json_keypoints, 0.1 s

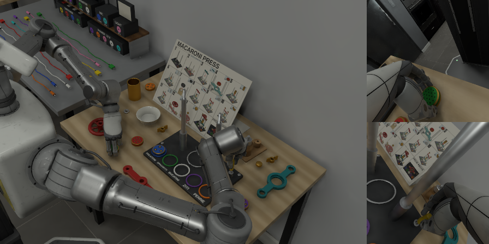R 631 -308 852, 0 -5 -100, 92 38 -2, 8, tips 16 36 135, 26 60 135, 7 60 136, -11 44 66. L 394 100 776, 0 -1 -100, 51 86 -1, 41, tips 14 -21 134, 26 -77 136, 7 -78 135, -11 -47 60. Base. Camera -134 -847 1869, 52 53 -67, 73 -68 2
{"right": {"points": [630.9, -301.5, 971.5, 617.6, -313.3, 852.0, 643.7, -302.4, 851.3], "thumb": [16.0, 35.5, 134.9], "index": [25.6, 59.8, 135.3], "middle": [6.8, 60.3, 136.2], "ring": [-10.6, 44.2, 65.8]}, "left": {"points": [394.5, 101.1, 895.9, 409.8, 126.6, 775.7, 379.0, 74.2, 776.0], "thumb": [13.7, -20.6, 134.0], "index": [26.2, -77.4, 135.6], "middle": [6.9, -77.7, 135.3], "ring": [-10.7, -47.1, 60.2]}, "base": [0.0, 0.0, 0.000]}

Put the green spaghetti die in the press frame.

{"right": {"points": [631.2, -301.4, 970.8, 616.9, -313.5, 851.3, 644.7, -301.9, 850.6], "thumb": [16.0, 34.5, 134.9], "index": [25.7, 60.8, 135.3], "middle": [6.8, 61.3, 136.2], "ring": [-10.6, 44.1, 66.1]}, "left": {"points": [394.4, 101.0, 895.0, 406.0, 120.1, 774.9, 382.8, 80.6, 775.1], "thumb": [15.4, -42.2, 129.4], "index": [24.6, -65.8, 133.3], "middle": [6.6, -67.1, 132.2], "ring": [-10.7, -46.4, 60.5]}, "base": [0.0, -0.1, 0.000]}
